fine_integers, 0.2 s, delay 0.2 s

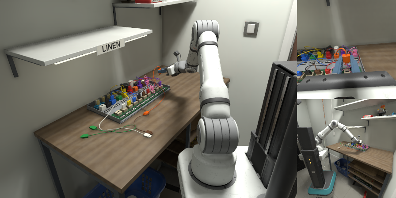R 195 -734 167, 73 -60 -33, -63 -78 4, 21. Base. Camera 268 553 651, 1 -88 -47, -100 1 -4
19487,-73390,16714,21529,-7279,15080,2071,0,0,0

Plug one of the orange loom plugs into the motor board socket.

22151,-75317,8999,22001,-7259,15241,0,-2,-1,4
